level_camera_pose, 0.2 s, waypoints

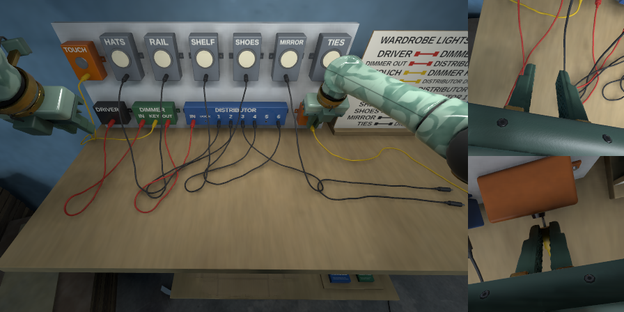R 251 404 547, -1 94 35, 100 2 -1, 10. L -319 267 349, -1 85 52, 100 1 0, 27. Base. Head 0 45. Camera 470, 0 71 71, 100 0 0
R563601387499594535600502499010 L420567337499585552600501500027 B500500500 E500500

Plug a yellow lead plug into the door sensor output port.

R563601388500594535600501498000 L420567337499585552600501501027
